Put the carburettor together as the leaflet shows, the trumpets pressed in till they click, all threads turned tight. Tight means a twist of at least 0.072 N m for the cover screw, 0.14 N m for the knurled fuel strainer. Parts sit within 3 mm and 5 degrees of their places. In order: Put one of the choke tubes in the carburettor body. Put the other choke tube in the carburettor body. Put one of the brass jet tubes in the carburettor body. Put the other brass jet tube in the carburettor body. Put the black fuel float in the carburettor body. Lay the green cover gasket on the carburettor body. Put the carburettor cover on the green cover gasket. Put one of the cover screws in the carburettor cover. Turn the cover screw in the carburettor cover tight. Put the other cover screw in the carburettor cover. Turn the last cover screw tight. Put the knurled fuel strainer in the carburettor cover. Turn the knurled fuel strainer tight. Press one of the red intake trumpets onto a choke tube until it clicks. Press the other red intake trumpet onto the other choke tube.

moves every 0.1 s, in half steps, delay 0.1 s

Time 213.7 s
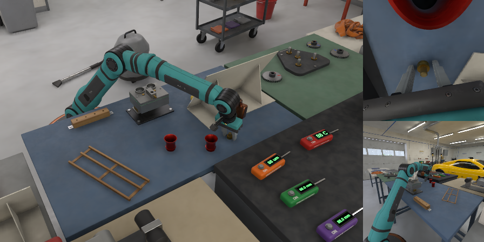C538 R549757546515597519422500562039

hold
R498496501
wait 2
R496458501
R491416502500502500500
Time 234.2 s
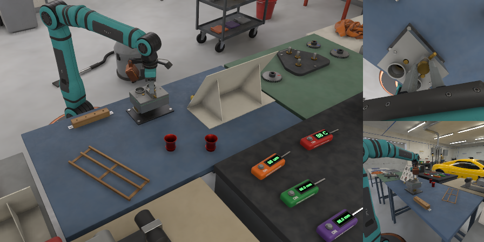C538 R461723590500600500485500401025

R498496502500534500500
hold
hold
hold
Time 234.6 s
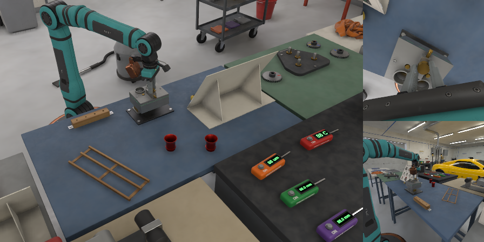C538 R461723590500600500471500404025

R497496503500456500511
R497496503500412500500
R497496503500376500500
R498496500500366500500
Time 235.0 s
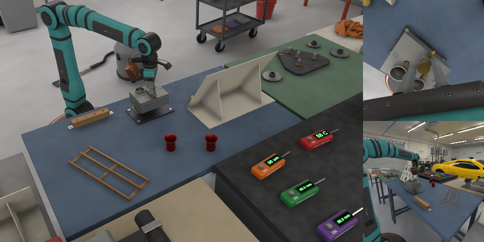C538 R461723590500600500510500400036

R498498500500364500500
R498498501500364500500
R499498502500364500500
R497496503500364500500
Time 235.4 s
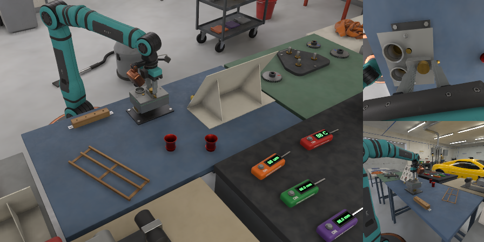C538 R461723590500600500578500437036

R498496501499362498500
R496498502499362498500
R496498501499362498500
R498498502500364500500
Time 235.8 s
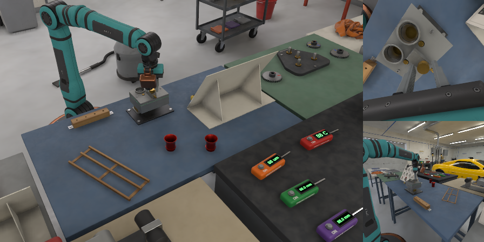C538 R461723590500600500599500513036

R498496502500364500500
R499498502500364500500
R497498501500364500500
R499498501500364500500
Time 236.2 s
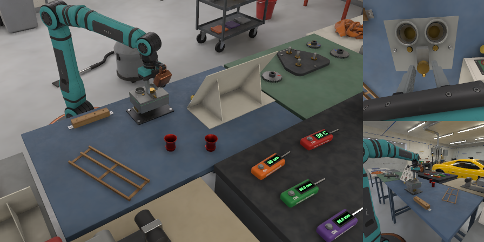C538 R461723590500600500560500580036

R497496502500364500500
R496496502502362499500
R496496501502362500500
R498498500500364500500
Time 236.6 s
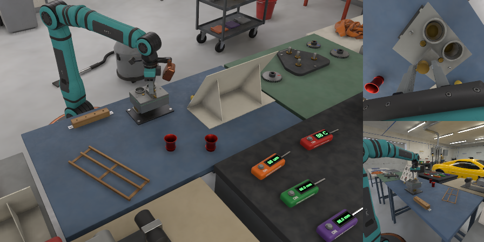C538 R461723590500600500483500599036

R500498502500364500500
R499498502500364500500
R498498503500364500500
R496498501500364500500
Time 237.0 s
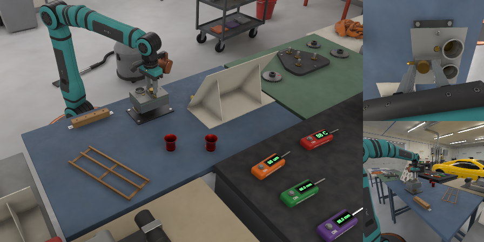C538 R461723590500600500418500557036

R497498502500362500500
R498496501500362500500
R498496500500362500500
R498496502500364502500
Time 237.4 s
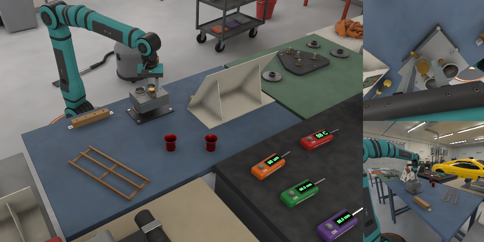C538 R461723590500600500402500480036

R498498502500384502500
R499498502500426500500
R499498502500486500464
R499498502500552500500
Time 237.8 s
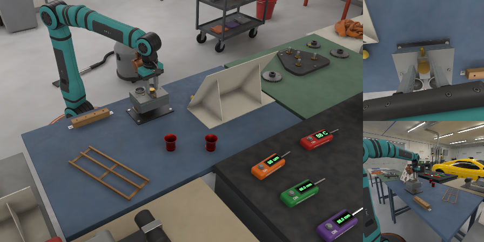C538 R461723590500600500423500436032

R497498503500600500500
R498498503500626500500
R499498502500636500500
R498498501500638500500
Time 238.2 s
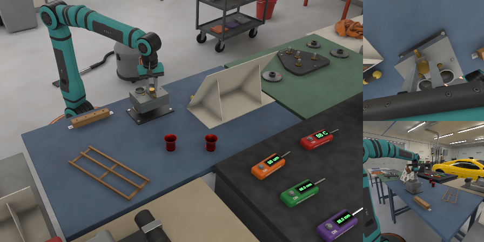C538 R461723590500600500400500494025

R498498502500638500500
R498498502500638500500
R499498503500638500500
R499498503500638500500
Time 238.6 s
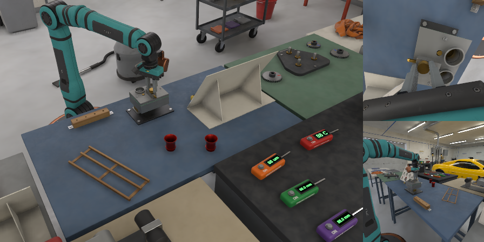C538 R461723590500600500427500568025

R499498501500636500500
R498498503500636500500
R499498502500636500500
R498498502500638500500
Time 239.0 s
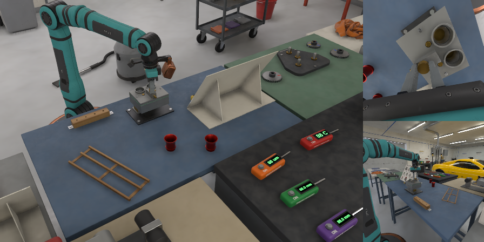C538 R461723590500600500498500600025

R498498502500638500500
R498498502500638500500
R499498503500636500500
R499498503500636500500
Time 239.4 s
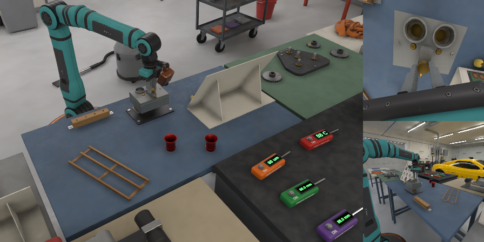C538 R461723590500600500571500571025

R499498501500636500500
R499498502500638500500
R499498502500638500500
R498498502500636500500
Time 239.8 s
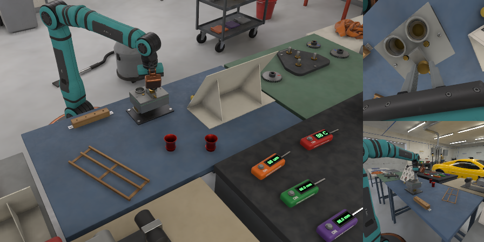C538 R461723590500600500600500498025

R498498502500636500500
R498498502500636500500
R499498503500638500500
R498498501500638500500
